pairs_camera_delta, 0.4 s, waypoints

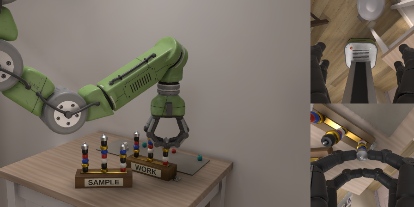R 31 119 956, -3 97 23, 100 2 4, 13, tips 19 -14 130, 18 14 130, -18 6 130, -18 -6 130. L -569 5 1063, -3 97 23, 98 -2 18, 126, tips 18 74 147, 18 -74 147, -18 -74 147, -18 74 147. Base. Camera 1253, 3 -97 -23

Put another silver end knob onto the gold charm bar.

R: position x=-2 y=+0 z=+0 rotation rx=-0.2 ry=+6.3 rz=+1.5 grip=+5 thumb thumb_x=+0 thumb_y=-3 thumb_z=+0 index index_x=+0 index_y=+3 index_z=+0 middle middle_x=+0 middle_y=+3 middle_z=+1 ring ring_x=+0 ring_y=-3 ring_z=+1 | L: position x=+0 y=+0 z=+0 | base forward=+0 left=+0 turn_left=+0.0
